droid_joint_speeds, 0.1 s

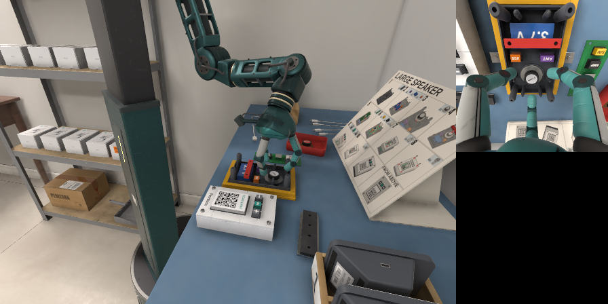R joints 74 15 83 -40 -99 -90, 123 -388 910, 2 -2 -100, 98 18 1, 61, tips 0 -39 153, 33 19 153, -34 19 153. Torso joints 825. Base. Camera -290 -746 1239, 52 71 -48, 81 -59 0

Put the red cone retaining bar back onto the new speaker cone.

[0.22, -0.37, 0.72, 0.18, -0.03, -0.15, 0.57, 0.000, 0.000, 0.000, 0.000, 0.000, 0.000, 0.000, 0.000, 0.000, 0.000, 0.000, 0.000, 0.00]
